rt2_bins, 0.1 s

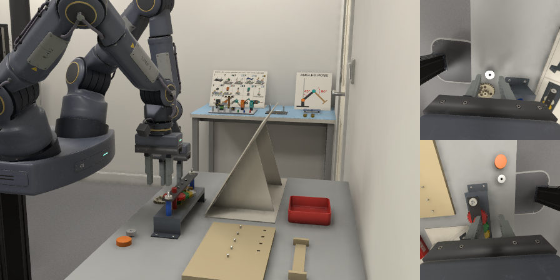R 391 -77 901, 0 0 -100, -100 -1 0, 39. L 346 155 825, 0 0 -100, 100 0 0, 39. Base. Camera 790 -1205 1257, -23 95 -21, 97 23 1

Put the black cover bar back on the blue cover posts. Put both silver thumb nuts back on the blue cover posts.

0 120 111 123 128 128 128 164 128 128 128 128 128 128 164 128 128 128
